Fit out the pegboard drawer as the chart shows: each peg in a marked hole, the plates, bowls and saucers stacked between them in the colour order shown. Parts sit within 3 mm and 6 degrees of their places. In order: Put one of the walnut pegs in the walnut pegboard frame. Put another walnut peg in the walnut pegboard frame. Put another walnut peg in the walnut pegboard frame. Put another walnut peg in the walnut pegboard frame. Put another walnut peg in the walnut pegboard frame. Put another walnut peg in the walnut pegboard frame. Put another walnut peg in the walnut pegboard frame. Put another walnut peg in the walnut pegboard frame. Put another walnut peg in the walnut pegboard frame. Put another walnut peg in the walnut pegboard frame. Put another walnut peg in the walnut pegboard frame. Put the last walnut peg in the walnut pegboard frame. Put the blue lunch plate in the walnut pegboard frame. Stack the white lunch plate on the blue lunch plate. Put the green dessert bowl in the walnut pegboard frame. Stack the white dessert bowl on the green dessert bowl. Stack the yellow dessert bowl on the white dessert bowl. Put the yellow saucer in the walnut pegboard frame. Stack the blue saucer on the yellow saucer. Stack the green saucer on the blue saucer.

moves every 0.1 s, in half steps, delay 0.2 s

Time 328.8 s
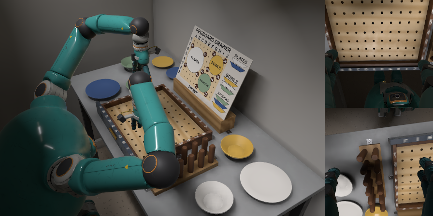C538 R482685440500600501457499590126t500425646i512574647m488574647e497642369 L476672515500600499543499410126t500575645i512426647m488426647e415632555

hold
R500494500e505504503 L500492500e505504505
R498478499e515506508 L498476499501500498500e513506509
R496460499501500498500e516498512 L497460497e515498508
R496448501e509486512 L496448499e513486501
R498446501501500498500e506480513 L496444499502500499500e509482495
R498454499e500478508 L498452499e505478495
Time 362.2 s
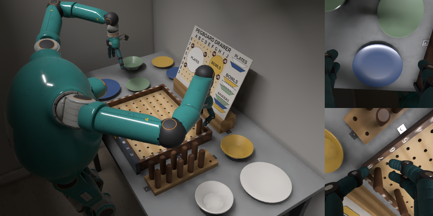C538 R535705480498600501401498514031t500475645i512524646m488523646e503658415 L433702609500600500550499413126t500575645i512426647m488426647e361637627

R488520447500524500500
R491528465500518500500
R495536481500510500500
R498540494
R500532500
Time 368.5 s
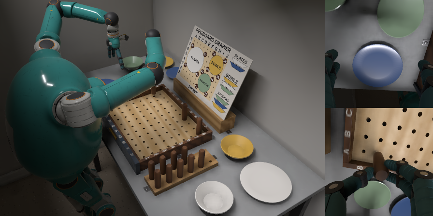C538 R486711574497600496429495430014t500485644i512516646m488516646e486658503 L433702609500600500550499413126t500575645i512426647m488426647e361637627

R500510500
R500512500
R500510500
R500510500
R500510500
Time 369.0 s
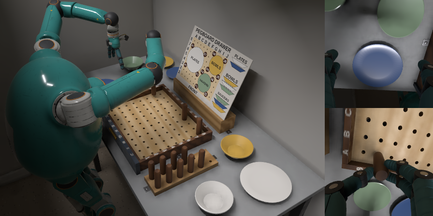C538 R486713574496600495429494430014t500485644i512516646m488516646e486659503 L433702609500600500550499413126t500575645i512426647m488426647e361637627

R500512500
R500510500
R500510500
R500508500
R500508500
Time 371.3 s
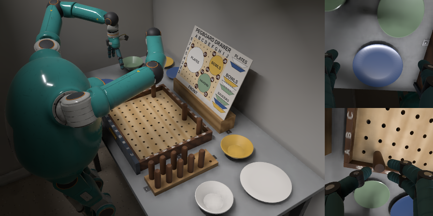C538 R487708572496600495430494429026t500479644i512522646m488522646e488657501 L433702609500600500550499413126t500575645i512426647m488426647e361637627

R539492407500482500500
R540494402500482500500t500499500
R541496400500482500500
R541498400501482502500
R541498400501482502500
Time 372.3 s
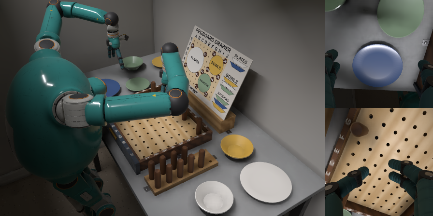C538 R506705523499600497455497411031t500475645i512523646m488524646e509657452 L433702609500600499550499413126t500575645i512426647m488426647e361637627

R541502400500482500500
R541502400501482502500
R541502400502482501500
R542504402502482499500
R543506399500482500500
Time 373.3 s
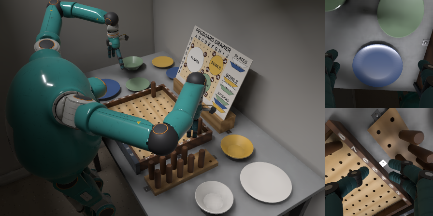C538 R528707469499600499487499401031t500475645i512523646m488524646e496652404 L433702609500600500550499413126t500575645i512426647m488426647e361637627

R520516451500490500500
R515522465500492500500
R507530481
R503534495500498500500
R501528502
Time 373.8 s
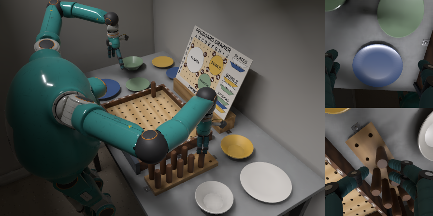C538 R535711453499600500498500400031t500475645i512523646m488524646e490650395 L433702609500600500550499413126t500575645i512426647m488426647e361637627

R500518500
R500508500
hold
hold
Rt500503500i500497500m500497500
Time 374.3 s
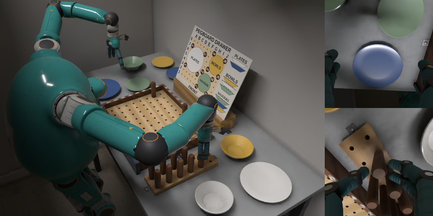C538 R535717452499600500499500400031t500475645i512523646m488524646e490652395 L433702609500600500550499413126t500575645i512426647m488426647e361637627

R502498501t500510500i500490500m500490500
Rt500507498i500495499m500495499
Rt500501500i500498500m500499500
Rt500499500m500496500
Rt500498501i500501500m500497501
hold
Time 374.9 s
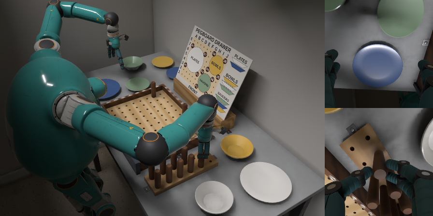C538 R536716452499600500499500400021t500481645i512519646m488518646e490652395 L433702609500600500550499413126t500575645i512426647m488426647e361637627

R500498500t500504499i500497499m500498499
R500492500t500517494i500487496m500489496
R500480500t500505500i500496500m500498500
R501462502500498500500t500504499i500496499m500496499
R499446504500496500500t500515493i500487495m500488495
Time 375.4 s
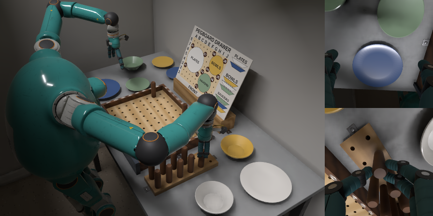C538 R536715453499600500499500400015t500483645i512518646m488513645e490652395 L433702609500600500550499413126t500575645i512426647m488426647e361637627

R493442519500492500500t500526486i500478491m500480491
R487444537500486500500t500523488i500480492m500482492
R479452561500480500500t500521490m500484493
R472462580500478500500t500515494i500485495m500490497
R465472592500476500500e538506558
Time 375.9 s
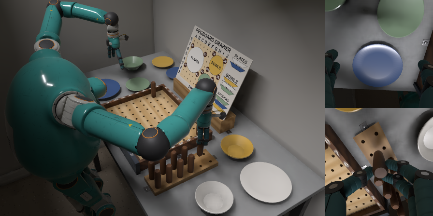C538 R534701458500600500507500400013t500484644i512518646m488511645e491649397 L433702609500600500550499413126t500575645i512426647m488426647e361637627

R464480599500474500500e541506568
R463488601500474500500t500515494m500490496
R463496601500476500500
R461498604500476500500t500514494i500486495m500492496
R461502602500476500500t500513494i500487495
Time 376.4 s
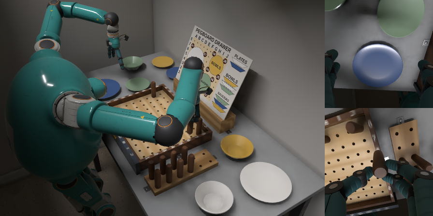C538 R524696484500600500530500405014t500484645i512518646m488511646e502651413 L433702609500600500550499413126t500575645i512426647m488426647e361637627

R461504602500476500500t500513495m500492497
R463506601500476500500e514496591
R463510601502476499500e507484589
R462512599502476499500t500514494i500486495
R465518592500478500500t500516493i500485494m500490496
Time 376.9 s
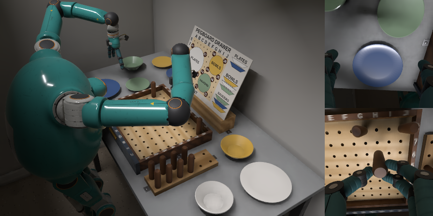C538 R514697512500600499551499414014t500484645i512518646m488511646e508654438 L433702609500600500550500413126t500575645i512426647m488426647e361637627

R467520585500478500500t500515494i500486495m500491497
R474524571502480499500t500513495i500487495m500493497
R480530555502484499500
R487536537502490499500t500512495
R493536519502494499500
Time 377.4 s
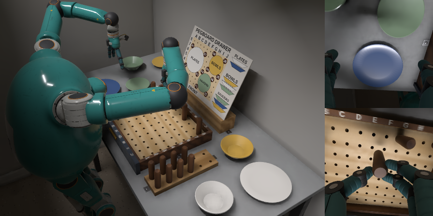C538 R506702534500600499567500426014t500484645i512518646m488511646e508655461 L433702609500600500550499413126t500575645i512426647m488426647e361637627

R498528507502496499500
R498518501
R500508500
hold
hold
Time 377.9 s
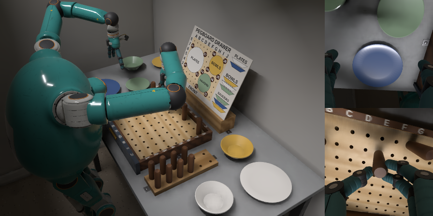C538 R505710538500600500570500429014t500483645i512518646m488511646e507659465 L433702609500600500550499413126t500575645i512426647m488426647e361637627

hold
R499502498
R501504496
R501506496
R499510498
R499512498
R500512500
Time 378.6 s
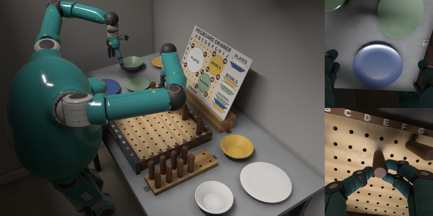C538 R505711538500600500570500429014t500483645i512518646m488511646e507659464 L433702609500600500550499413126t500575645i512426647m488426647e361637627

R500510500
R500510500
R500510500
R500510500
R500508500
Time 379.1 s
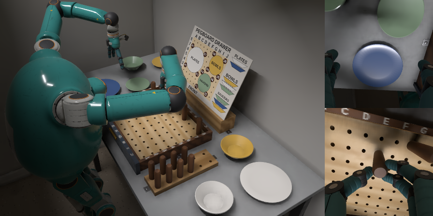C538 R505714537500600500570500429014t500483645i512518646m488511646e507661464 L433702609500600500550499413126t500575645i512426647m488426647e361637627

R500508500
R500510500
R500510500
R500500500t500516494i500485494m500491497
Rt500518492i500484493m500490496
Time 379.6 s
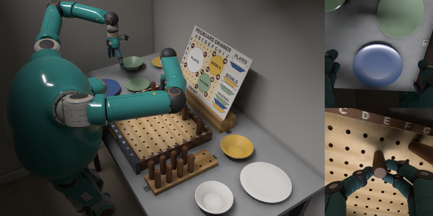C538 R505716538500600500570500429014t500483645i512517646m488511645e507662464 L433702609500600500550499413126t500575645i512426647m488426647e361637627

hold
Ri500483493
hold
hold
Rt500516493i500485494m500491496
R500498500t500507498i500493498m500496499
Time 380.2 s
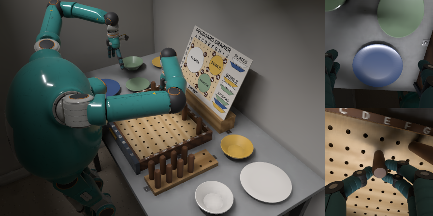C538 R505716538500600500570500429013t500484645i512517646m488511645e507662464 L433702609500600500550499413126t500575645i512426647m488426647e361637627

Rt500499500i500501500m500501500
R500496500t500498500i500502500m500502500
R500490500t500497500i500503500m500503500
R500482500t500497500i500503500m500504500
R499470498t500495500i500505500m500509500
R500460494498498501500i500503500m500509501
R505464480498492501500
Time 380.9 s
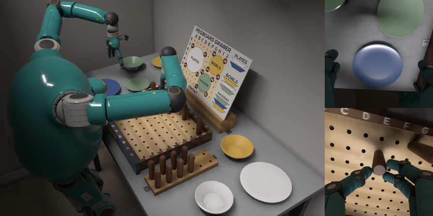C538 R505714538500600500570500429020t500480645i512521646m488514646e507661464 L433702609500600500550499413126t500575645i512426647m488426647e361637627

R508476461500486500500
R512486437500482500500t500499500m500502500
R515490417500478500500
R518494404501474502500
R521496399499472502500m500501500
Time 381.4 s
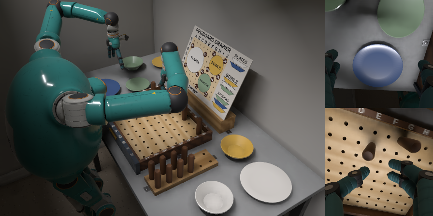C538 R506706529500600500576500435030t500476645i512524646m488523647e508657456 L433702609500600499550499413126t500575645i512426647m488426647e361637627

R522498395499472502500
R520500395498472501500
R520502395500472500500
R520504395501472502500
R520504395499472502500
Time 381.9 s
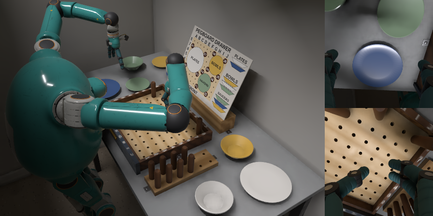C538 R511705502500600500590500457031t500475645i512524646m488524646e507655429 L433702609500600499550499413126t500575645i512426647m488426647e361637627

R520506395498472501500
R519508400500472500500
R516508407501474502500
R516510419501478502500
R515514432500480500500
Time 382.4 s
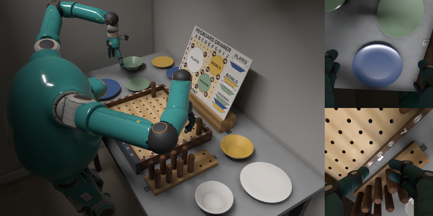C538 R516706474500600500598499481031t500475645i512524646m488524646e496651403 L433702609500600499550499413126t500575645i512426647m488426647e361637627

R509520450500484500500
R505526465500488500500
R503532481
R500534494
R500528500
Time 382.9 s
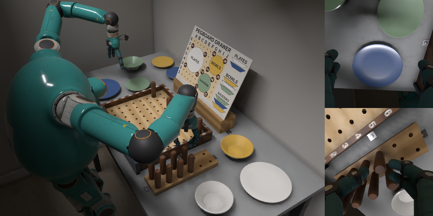C538 R519711457500600500600500498031t500475645i512524646m488524646e486646392 L433702609500600500550499413126t500575645i512426647m488426647e361637627

R501518502
R500508500
hold
R500500500
hold
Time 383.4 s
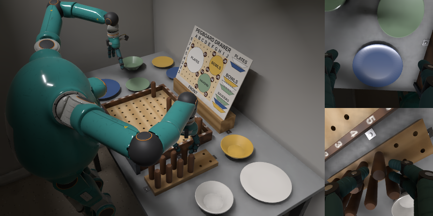C538 R519717457500600500600500499031t500475645i512524646m488524646e486648391 L433702609500600500550499413126t500575645i512426647m488426647e361637627

Rt500504500i500496500m500496500
R499498504t500508500i500493500m500493500
R498498507t500507498i500495499m500494499
Rt500502500i500498500m500498500
Rt500501500i500496500m500499500
Rt500498501m500501500
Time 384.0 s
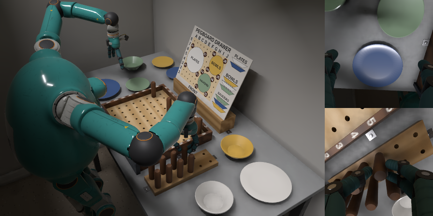C538 R519716457500600500600500499020t500482645i512518646m488519646e487648392 L433702609500600500550499413126t500575645i512426647m488426647e361637627

hold
Rt500508497i500496498m500494498
R500498500t500518493i500489495m500486495
R500492500t500522490i500485494m500482494
R500480500t500519491
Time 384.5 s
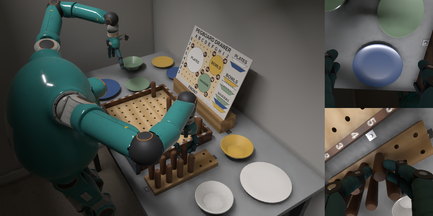C538 R519716457500600500600500499017t500482645i512515646m488518646e487648392 L433702609500600500550499413126t500575645i512426647m488426647e361637627

R500462500t500519491m500481493e496480501
R499446502498504501500
R497434511498512501500t500518492i500489495m500482493
R493432520500518500500i500489496
R488438534500522500500
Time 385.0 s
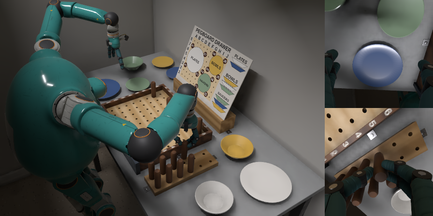C538 R519707458500600499600500497014t500484644i512512645m488518646e486645392 L433702609500600500550499413126t500575645i512426647m488426647e361637627

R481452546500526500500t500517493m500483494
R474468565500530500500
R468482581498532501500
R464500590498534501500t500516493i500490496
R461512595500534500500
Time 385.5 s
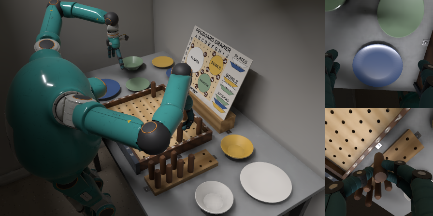C538 R514694471500600500596500473014t500484644i512512645m488518646e492645399 L433702609500600500550500413126t500575645i512426647m488426647e361637627

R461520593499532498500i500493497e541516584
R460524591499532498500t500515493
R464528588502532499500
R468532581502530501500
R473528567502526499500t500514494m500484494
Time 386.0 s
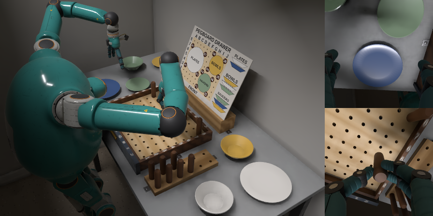C538 R504698496500600499584499445014t500484644i512511645m488518646e504650421 L433702609500600500550499413126t500575645i512426647m488426647e361637626

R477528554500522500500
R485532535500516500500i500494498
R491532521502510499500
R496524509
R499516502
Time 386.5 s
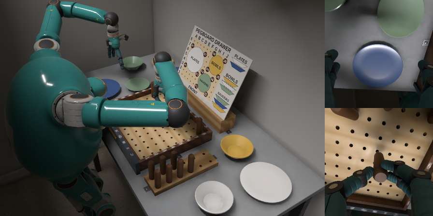C538 R498707511500600499571500430014t500484644i512512645m488518646e508656438 L433702609500600500550499413126t500575645i512426647m488426647e361637627

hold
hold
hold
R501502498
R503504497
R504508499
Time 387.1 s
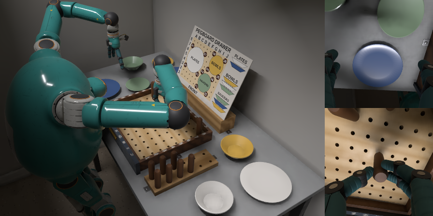C538 R497710511500600500570500429014t500484644i512512645m488518646e508658439 L433702609500600500550499413126t500575645i512426647m488426647e361637627

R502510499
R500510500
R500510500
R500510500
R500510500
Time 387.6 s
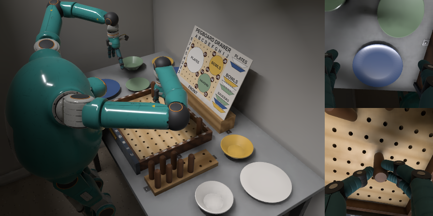C538 R498712511500600500570500429014t500484644i512512645m488518646e508659438 L433702609500600500550499413126t500575645i512426647m488426647e361637627

R500510500
R500510500i500494498m500483493
R500510500
R498510501
R498510501
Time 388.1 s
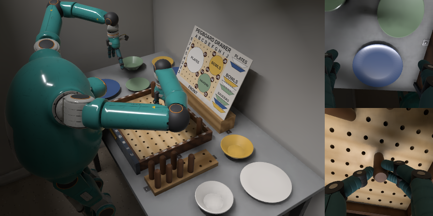C538 R498715511500600500570500429014t500484644i512512645m488518646e508661438 L433702609500600500550499413126t500575645i512426647m488426647e361637627

R500510500
Rt500515494m500482493
R499500498t500517493i500492497m500480492
hold
R502500499t500518492
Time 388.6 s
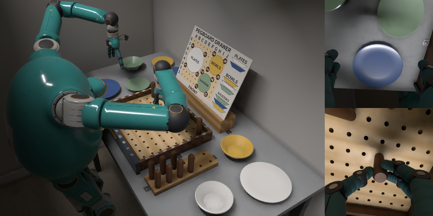C538 R498716511500600500570500429014t500484644i512511645m488518646e508661438 L433702609500600500550499413126t500575645i512426647m488426647e361637627

hold
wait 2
Rt500509497i500496499m500490497
R500498500t500499500i500499500m500499500
Rt500498500i500501500m500501500
R500498500t500498500i500503500m500503500
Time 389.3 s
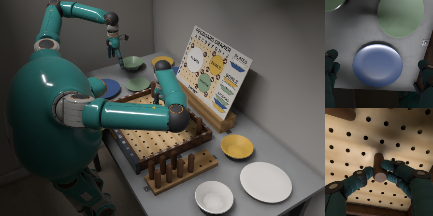C538 R498716511500600500570500429014t500484645i512511645m488518646e508661438 L433702609500600500550499413126t500575645i512426647m488426647e361637627

R500492500t500497500i500504500m500504500
R499482498t500495500i500509500m500505500
R499468498i500509501
R503460495m500501500
R510464483t500498501i500504501
